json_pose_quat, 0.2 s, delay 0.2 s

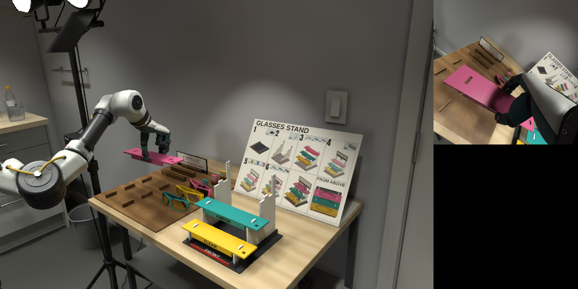R 499 -545 216, 0 4 -100, 98 -22 -1, 53, tips 15 11 124, 24 80 125, 7 80 125, -10 43 56, -22 42 51. Base. Camera -360 -1158 582, 87 39 -31, 39 -92 -5
{"arm": {"position": [0.499, -0.545, 0.216], "rotation": [0.018, -0.781, -0.624, -0.011], "gripper": 0.053, "thumb": [0.015, 0.011, 0.124], "index": [0.024, 0.080, 0.125], "middle": [0.007, 0.080, 0.125], "ring": [-0.010, 0.043, 0.056], "little": [-0.022, 0.042, 0.051]}, "base": [0.000, 0.000, 0.000]}

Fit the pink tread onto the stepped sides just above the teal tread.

{"arm": {"position": [0.500, -0.553, 0.212], "rotation": [0.021, -0.781, -0.624, -0.013], "gripper": 0.039, "thumb": [0.016, 0.026, 0.123], "index": [0.023, 0.071, 0.125], "middle": [0.006, 0.073, 0.124]}, "base": [0.022, -0.075, -0.073]}
